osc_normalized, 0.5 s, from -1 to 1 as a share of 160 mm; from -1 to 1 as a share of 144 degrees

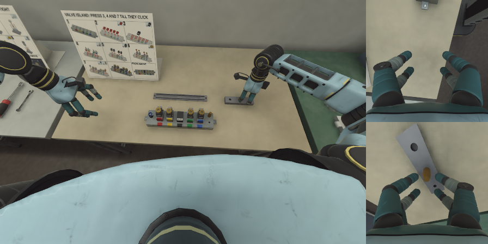R 439 -358 51, -7 -10 -99, 83 -56 0, 30, tips 19 -24 131, 19 23 131, -19 23 131, -19 -23 131. L 388 321 166, 0 -22 -98, -100 2 0, 58, tips 19 37 131, 19 -37 131, -19 -36 131, -19 37 131. Base. Camera 111 -5 573, 39 -4 -92, -9 -100 0

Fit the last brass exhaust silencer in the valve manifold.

[0.001, 0.002, -0.030, 0.000, 0.000, 0.000, 0.46, 0.000, 0.000, 0.000, 0.000, 0.000, 0.000, 0.000, 0.000, 0.000, 0.000, 0.000, 0.000, 0.000, 0.000, 0.000, 0.000, 0.000, 0.000, -0.04, 0.000, 0.000, 0.000, 0.000, 0.000, 0.000, 0.000, 0.000, 0.000, 0.000, 0.000, 0.000, 0.000, 0.000, 0.000]
